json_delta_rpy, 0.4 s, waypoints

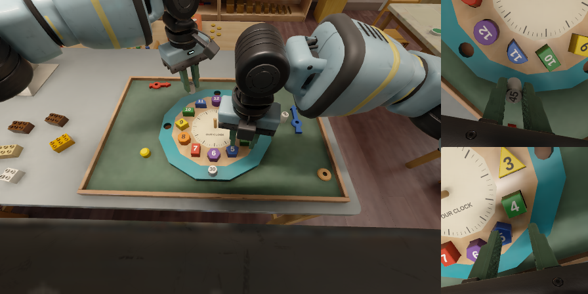R 431 -47 72, 0 0 -100, -16 -99 0, 35. L 611 95 90, 0 0 -100, -64 77 0, 20. Base. Head 1 60. Camera 214 2 422, 50 1 -87, 2 -100 0

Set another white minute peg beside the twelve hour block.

{"right": {"position": {"x": 67.2, "y": -75.8, "z": -1.0}, "rotation": {"roll": -0.3, "pitch": -0.1, "yaw": 22.9}}, "left": {"position": {"x": -76.8, "y": 49.0, "z": -1.4}, "rotation": {"roll": -0.4, "pitch": 0.2, "yaw": 38.4}, "grip": 0.13}, "base": {"forward": -0.1, "left": 0.0, "turn_left": 0.0}}
